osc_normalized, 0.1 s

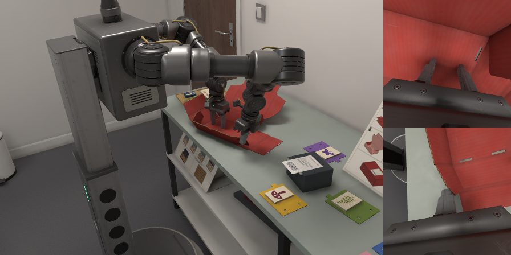R 441 -160 54, -7 25 -97, 96 28 0, 0. L 476 82 15, 0 0 -100, -28 96 0, 50. Base. Camera -273 -1158 809, 39 78 -48, 87 -48 -8

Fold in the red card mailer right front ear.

[0.030, 0.071, 0.024, 0.000, 0.000, 0.000, 0.99, 0.000, 0.000, 0.000, 0.000, 0.000, 0.000, 0.09, 0.000, 0.000, 0.000]
